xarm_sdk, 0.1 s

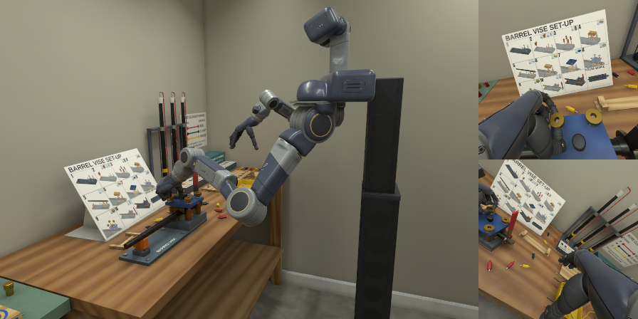R 442 -184 275, 0 0 -100, 100 0 0, 96, tips 15 -12 123, 21 106 124, 4 106 125, -13 107 122, -28 104 102. L 617 144 114, 11 -39 -92, -96 -28 0, 13, tips 13 -28 105, 18 -67 109, 6 -44 63, -10 -42 56, -22 -41 51. Base. Camera -58 1121 501, 37 -91 -20, -93 -37 -2
right.set_servo_cartesian([442.0, -184.3, 275.3, 180.0, 0.1, 89.9])
right.set_gripper_position(850)
right.move_thumb(14.9, -12.0, 123.1)
right.move_index(21.1, 105.7, 124.2)
right.move_middle(3.9, 106.3, 125.3)
right.move_ring(-12.5, 106.7, 121.6)
right.move_little(-28.1, 104.4, 102.2)
left.set_servo_cartesian([617.4, 144.5, 114.4, 180.0, -23.8, -73.5])
left.set_gripper_position(116)
left.move_thumb(13.5, -27.7, 105.2)
left.move_index(17.8, -67.2, 109.0)
left.move_middle(6.2, -44.3, 63.2)
left.move_ring(-9.9, -41.7, 56.3)
left.move_little(-21.7, -41.4, 51.3)
base.move(0.0, 0.0, 0.0)

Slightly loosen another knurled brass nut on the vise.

right.set_servo_cartesian([442.2, -184.0, 275.2, 180.0, 0.1, 89.9])
left.set_servo_cartesian([618.2, 144.9, 113.8, 180.3, -24.2, -70.3])
left.set_gripper_position(0)
left.move_thumb(20.3, -50.9, 94.5)
left.move_index(23.0, -41.3, 90.9)
left.move_middle(6.2, -44.8, 63.0)
left.move_ring(-9.9, -42.8, 55.7)
left.move_little(-21.3, -41.3, 51.2)
base.move(-0.1, -0.2, 0.0)
